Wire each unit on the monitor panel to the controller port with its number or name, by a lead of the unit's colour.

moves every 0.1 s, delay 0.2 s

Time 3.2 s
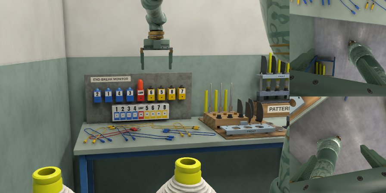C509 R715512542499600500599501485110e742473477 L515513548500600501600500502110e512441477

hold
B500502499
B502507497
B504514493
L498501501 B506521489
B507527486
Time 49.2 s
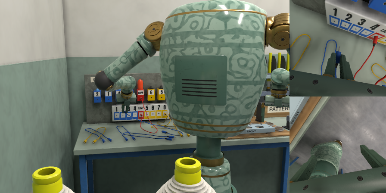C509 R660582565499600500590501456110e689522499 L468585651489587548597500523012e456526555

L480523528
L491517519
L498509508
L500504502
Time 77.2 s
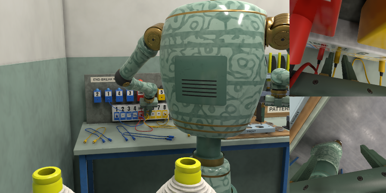C509 R660582565499600500590501456110e689523499 L505596680493585552599499514021e474527592

L501489494
L505478487
L513467479499503501500
L521460472499507501500
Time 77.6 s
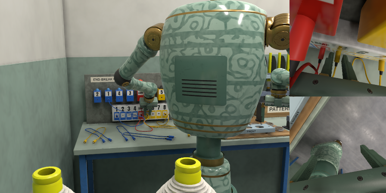C509 R660582565499600500590501456110e689523499 L505595679493585552599499514021e473526591

L532465468499516501500
L540472468499526500500
L546481470498533500500
L549489472498538500500
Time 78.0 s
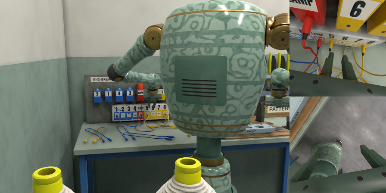C509 R660582565499600500590501456110e689523499 L514580669499585553600500502021e464519589

L549496475499540500500
L548500477499541500500
L547505480499540500500
L546509481499540500503
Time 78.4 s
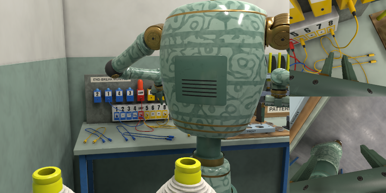C509 R660582565499600500590501456110e689523499 L532575658521586547591501458021e463515591

L546513483499540500500
L545517485500540500500
L545524488500539500500
L544531491500537501500
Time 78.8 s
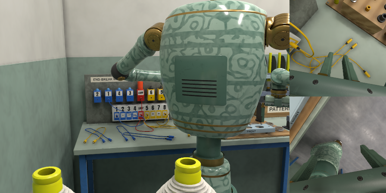C509 R660582565499600500590501456110e689523499 L554579650544587523545501411024e471520596

L538538497500528501500
L529542503500518500500
L515535507501509500500
L505525507
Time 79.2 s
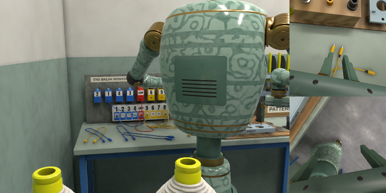C509 R660582565499600500590501456110e689523499 L573592647549587498495500400024e491529602

L499513505
hold
hold
hold
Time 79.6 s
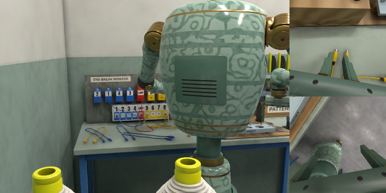C509 R660582565499600500590501456110e689523499 L577603649549587494487501401024e503533602

L500504501499500498500
L501509502498499496500
L501512502499499497500
L501512502
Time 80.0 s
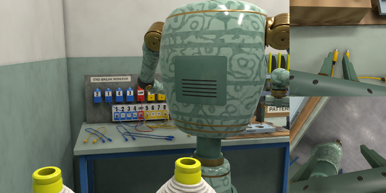C509 R660582565499600500590501456110e689523499 L577604650550586494487500401024e503533602

L500510501
L500506500
hold
L500501500
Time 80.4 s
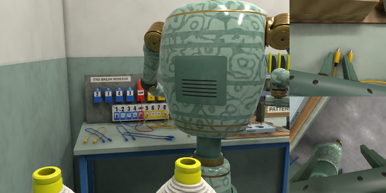C509 R660582565499600500590501456110e689523499 L577609651552585493488500401024e507535601

hold
L500500500500500500476
hold
hold
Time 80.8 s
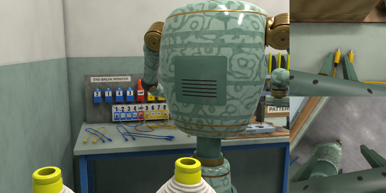C509 R660582565499600500590501456110e689523499 L577610650552585494488500401021e508535601

hold
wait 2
L500489497
L499477494
L495463492500498500500
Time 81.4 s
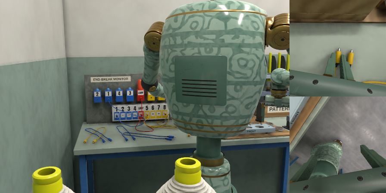C509 R660582565499600500590501456110e689523499 L577610651552585494488500401012e507535601

L491454490500495499500
L484451492499487500500
L478454496499478500500
L473462500499470500500
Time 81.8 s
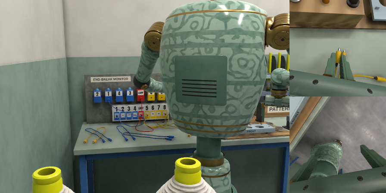C509 R660582565499600500590501456110e689523499 L575595647552585497492501400012e495531601

L472471504499466500500
L471480507500464500500
L471487509500464500500
L471491511500464501500
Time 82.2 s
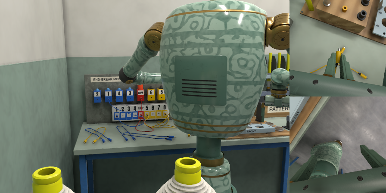C509 R660582565499600500590501456110e689523499 L565579647549585517532500405012e477523598

L471495512499464501500
L470499514499463501500
L469503516499463500500
L468508518500464500500
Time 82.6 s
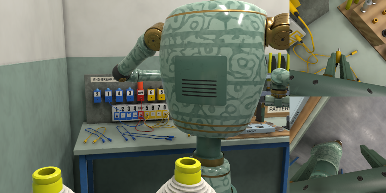C509 R660582565499600500590501456110e689523499 L552575651534586539576500435011e471521595

L467513520500464501500
L467519526499466501500
L469527530499471501500
L474532532500481500500
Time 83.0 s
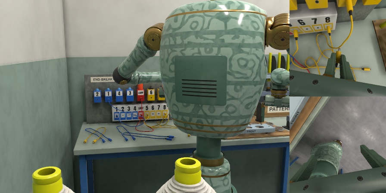C509 R660582565499600500590501456110e689523499 L540577658512586549597499476011e472525592

L481534532500491500500
L489529525500497500500
L495520516
L499509508
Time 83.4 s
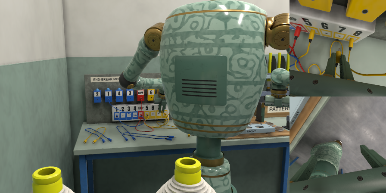C509 R660582565499600500590501456110e689523499 L527591672493587549599500513011e481530594

hold
hold
hold
hold
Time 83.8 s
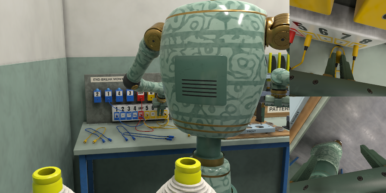C509 R660582565499600500590501456110e689523499 L525596677493587549599500514011e484531595

hold
L501500500
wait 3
L500499504501500500500
L499498507502500501500
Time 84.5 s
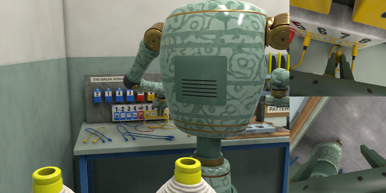C509 R660582565499600500590501456110e689523499 L526596677493587549599500514011e485531595

L499498508
L499499507
L499500506
L498500506
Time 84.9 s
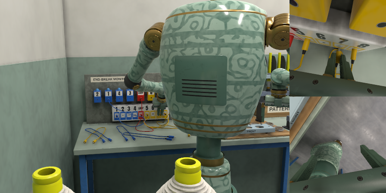C509 R660582565499600500590501456110e689523499 L525596680493586550599500514011e486531596

L500499508
L499499510
L499499511
L499499513
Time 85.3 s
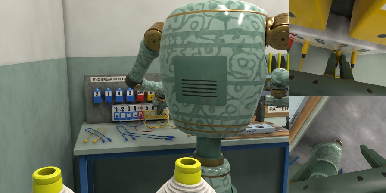C509 R660582564499600500590501456110e689523499 L525596682492586550599501514011e487531598

hold
L499499510
hold
hold
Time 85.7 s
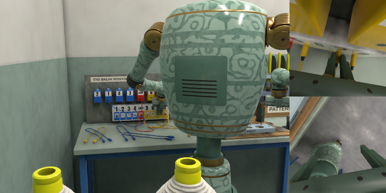C509 R659582564499600500590501456110e689523499 L525596683492587549599501514011e489531599

L500499504
L501499499
L501499499
L501499499501500499510
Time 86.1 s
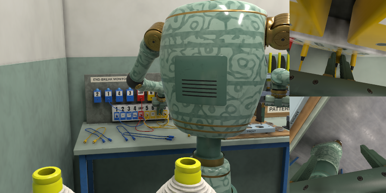C509 R660582565499600500590501456110e689523499 L525596683492587549599501514011e489531599

L501499499
hold
hold
L500498498
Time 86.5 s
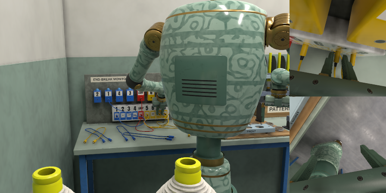C509 R660582565499600500590501456110e689523499 L525596683493586550599500514021e488531598

L501491491
L503482483
L508472473500501500500
L514466465500505500500
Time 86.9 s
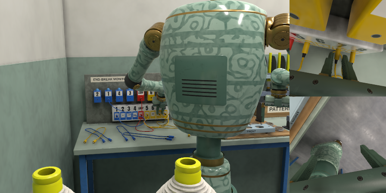C509 R660582565499600500590501456110e689523499 L525594680493586550599500514021e486531597

L521465461500514500500
L527470461500523501500
L532479466500531501500e481483499
L534486470499537501500
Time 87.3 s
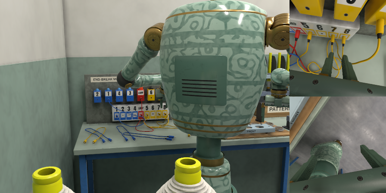C509 R660582565499600500590501456110e689523499 L533580665500586552600500500021e477528593

L534493474499540500500
L533499478500541500500
L531504482500540500500
L531508483499540500503
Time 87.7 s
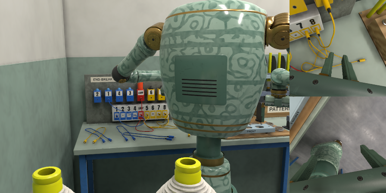C509 R660582565499600500590501456110e689522499 L547575653525586545586502449021e470522593

L531511485500540500500
L531515486500540500500
L531522487500540500500
L530530488500539500500
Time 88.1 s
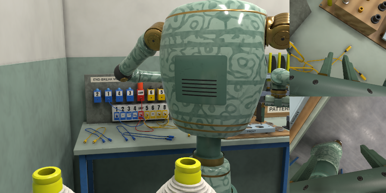C509 R660582565499600500590501456110e689522499 L560579647545586524543502410024e473521596

L527539491500531500500
L522544494500521500500
L513538496500511500500
L505527498
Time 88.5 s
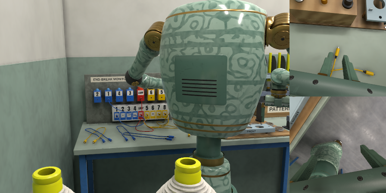C509 R660582565499600500590501456110e689522499 L573593643550586498494502400024e487527601

L500514499
hold
hold
hold
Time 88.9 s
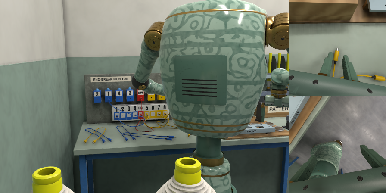C509 R660582565499600500590501456110e689522499 L575603642550586495488502401024e495532600

hold
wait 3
L500504501499499500500
L502509501498497499500
L503511500
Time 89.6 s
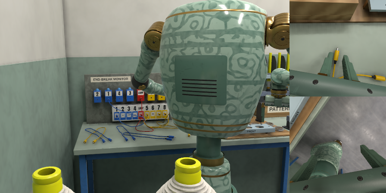C509 R660582565499600500590501456110e689522499 L575604642550586495488502401024e495532600

L502512499
L501509500
L500506500
hold
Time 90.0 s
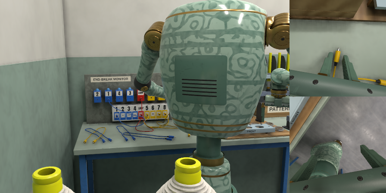C509 R660582565499600500590501456110e689522499 L576609642551586495491500400024e498534599

L500500500
L500499500500500500475
hold
hold
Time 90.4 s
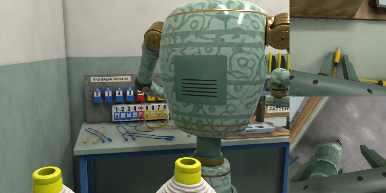C509 R660582565499600500590501456110e689522499 L576610642551586495490500400024e499535599

L500500500
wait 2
L500488501
L499475502500498500500
L498462507500488500500
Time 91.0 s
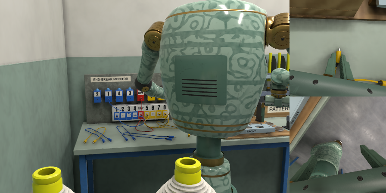C509 R660582565499600500590501456110e689522499 L576609642551586495490500400011e499535599

L497455511500477500500
L497459514500470500500e479491500
L496467515500465500500e487497497
L496474515500463500500
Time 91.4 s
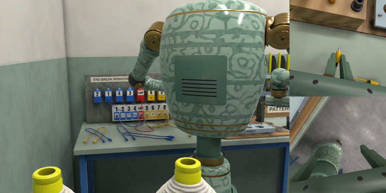C509 R660582565499600500590501456110e689522499 L575592646550586508514501401011e491529601

L495476517500462500500
L495479517499462500500
L495481518499462500500
L494482519500462500500
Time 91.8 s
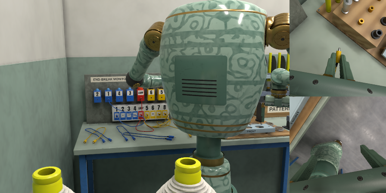C509 R660582565499600500590501456110e689522499 L573581653539586532563500422011e488529599

L493483520500462501500
L493484523500461501500
L492485527500463500500
L491487535500467500500
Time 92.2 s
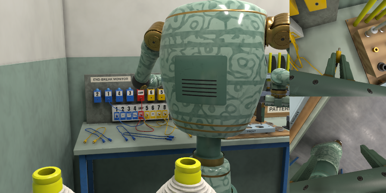C509 R660582565499600500590501456110e689523499 L570575660520586546592500461011e496532600

L491489542499473500500
L493494537500484500500
L496498525500494500500
L498500513
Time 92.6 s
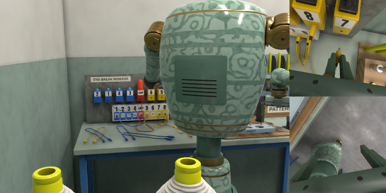C509 R660582565499600500590501456110e689523499 L566568677494587549599500512011e511532605

hold
hold
hold
hold
L499499503500501500500
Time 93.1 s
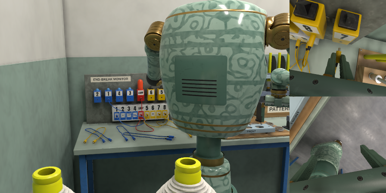C509 R660582565499600500590501456110e689523499 L565569682493587549599500515011e515529607

L499499507
L499499508
L500499506
L500499506
L499499506
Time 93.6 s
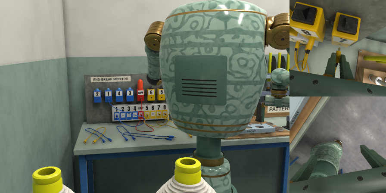C509 R660582565499600500590501456110e689523499 L565569684493587549599500514011e515528608

L498499507
L499499509
L499499510
L499499510
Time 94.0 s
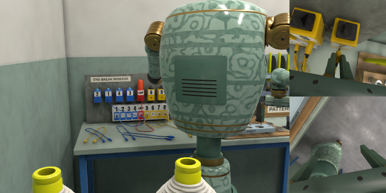C509 R660582565499600500590501456110e689523499 L564568687493587549599500514011e516526609

L499499508
hold
hold
L500499503
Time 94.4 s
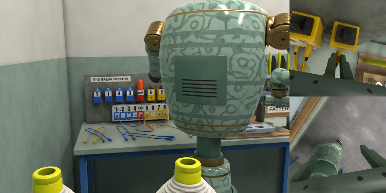C509 R660582564499600500590501456110e689523499 L564568688493588548599500514011e518525610

L500499499
hold
L500499499501501500510
hold
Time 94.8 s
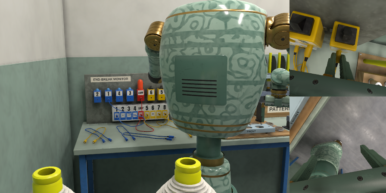C509 R660582565499600500590501456110e689523499 L564569688493587549599500514011e517526610

hold
hold
L500499497
L501495488
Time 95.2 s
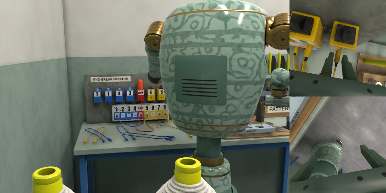C509 R660582565499600500590501456110e689522499 L564568688494587550599500513021e517526610

L502492476500501500500
L503493461500510500500e475513488
L503496450500522500500e461513485
L502501450500532501500e455507485
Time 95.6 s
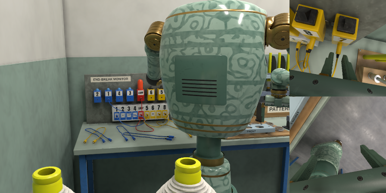C509 R660582565499600500590501456110e689523499 L565566681495587550599500511021e514528608

L503505456499538501500
L503508462499541501500
L502509466499541501500
L501509468499541500500
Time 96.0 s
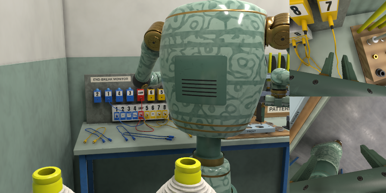C509 R660582565499600500590501456110e689522499 L566566663514586548596501471021e496531601

L501509469499542500500
L501510470500542500500
L500510471500542500500
L499511472499541500500
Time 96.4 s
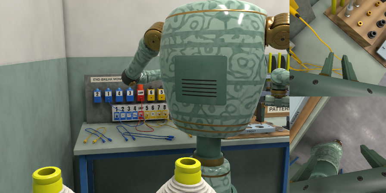C509 R660582565499600500590501456110e689523499 L567570649538587532562502421021e482527598

L499512473499541500500
L499512474499541500500
L498513474500541500503
L497514474500541500500e513506504
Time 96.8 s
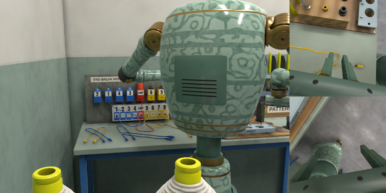C509 R660582565499600500590501456110e689523499 L567576636549587501498502400021e478523599

L497514474500541501500e518508504
L496515474499541501500
L496516474499541501500
L496519475500541501500
